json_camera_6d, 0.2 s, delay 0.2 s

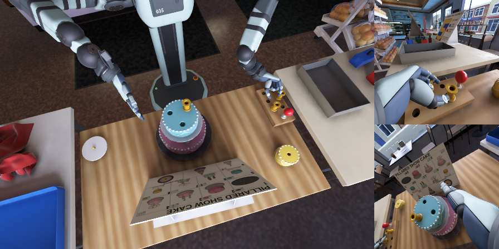R -130 -103 583, 95 4 31, -10 97 20, 25, tips 46 87 63, 22 121 81, 3 129 86, -15 122 82. L 401 -135 797, 26 92 29, -96 29 -6, 20, tips 13 -16 104, 13 -62 106, 6 -36 62, -8 -34 55. Base. Camera 799, -5 -40 -91
{"right": {"position": [-0.130, -0.103, 0.583], "rotation": [0.289, 0.226, -0.930, -0.105, 0.973, 0.204], "gripper": 0.025, "thumb": [0.046, 0.087, 0.063], "index": [0.022, 0.121, 0.081], "middle": [0.003, 0.129, 0.086], "ring": [-0.015, 0.122, 0.082]}, "left": {"position": [0.401, -0.135, 0.797], "rotation": [0.142, 0.263, -0.954, -0.955, 0.289, -0.063], "gripper": 0.020, "thumb": [0.013, -0.016, 0.104], "index": [0.013, -0.062, 0.106], "middle": [0.006, -0.036, 0.062], "ring": [-0.008, -0.034, 0.055]}, "base": [0.000, 0.000, 0.000]}

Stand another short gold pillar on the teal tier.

{"right": {"position": [-0.130, -0.103, 0.583], "rotation": [0.289, 0.226, -0.930, -0.104, 0.973, 0.205], "gripper": 0.024, "thumb": [0.046, 0.087, 0.063], "index": [0.022, 0.120, 0.082], "middle": [0.003, 0.129, 0.086], "ring": [-0.015, 0.121, 0.082]}, "left": {"position": [0.404, -0.129, 0.799], "rotation": [0.143, 0.263, -0.954, -0.955, 0.290, -0.063], "gripper": 0.020, "thumb": [0.012, -0.016, 0.104], "index": [0.013, -0.062, 0.106], "middle": [0.006, -0.036, 0.062], "ring": [-0.008, -0.034, 0.055]}, "base": [0.000, 0.000, 0.000]}
